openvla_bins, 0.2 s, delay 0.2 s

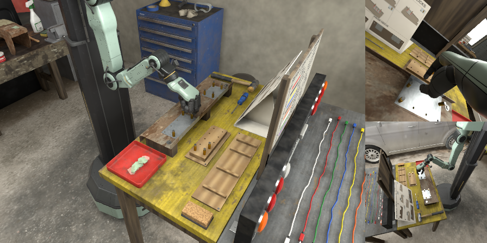R 34 -47 1166, 8 78 62, 83 29 -47, 8, tips 19 36 148, 21 76 150, 8 52 86, -14 49 78. Base. Camera 1628, -1 -78 -63

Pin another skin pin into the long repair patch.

146 148 104 125 127 128 9 127 127 128 127 129 128 128 128 129 128 128 129 128 128 128
